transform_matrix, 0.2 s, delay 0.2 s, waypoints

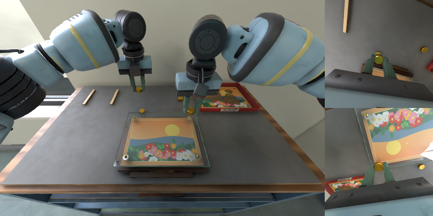R 495 -95 125, 1 -1 -100, -3 100 -1, 25. L 616 95 124, 0 2 -100, 10 -99 -2, 25. Base. Head 0 44. Camera 221 0 394, 72 0 -69, 0 -100 0
right matrix: -0.999 -0.031 0.008 0.495 -0.031 0.999 -0.014 -0.095 -0.008 -0.014 -1.000 0.125; gripper: 0.025
left matrix: 0.994 0.105 0.001 0.616 0.105 -0.994 0.019 0.095 0.003 -0.019 -1.000 0.124; gripper: 0.025
base: 0.000 0.000 0.000
head: -0.001 0.768

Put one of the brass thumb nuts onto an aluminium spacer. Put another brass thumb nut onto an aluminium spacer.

right matrix: -0.925 -0.379 0.004 0.465 -0.379 0.925 -0.012 -0.095 0.001 -0.013 -1.000 0.124; gripper: 0.015
left matrix: 0.879 0.477 0.002 0.589 0.477 -0.879 0.020 0.093 0.011 -0.016 -1.000 0.120; gripper: 0.015
head: -0.003 0.768
